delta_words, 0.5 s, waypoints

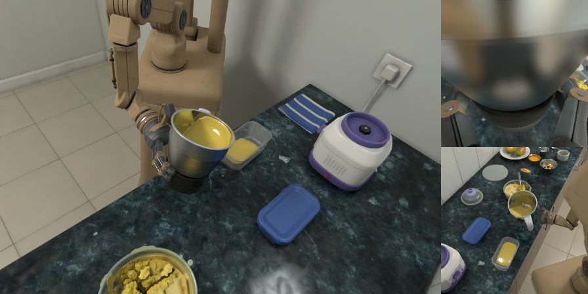R -17 497 377, 68 18 -71, -64 -34 -69, 95, tips 0 -57 122, 10 52 124, -10 51 124. Camera 614, 9 75 66, 99 -13 0

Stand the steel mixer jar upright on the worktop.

R left 77 down 31 near 62 tipaway 13 cw 3 tipright 13 close 15t500539500i500472501m500473500
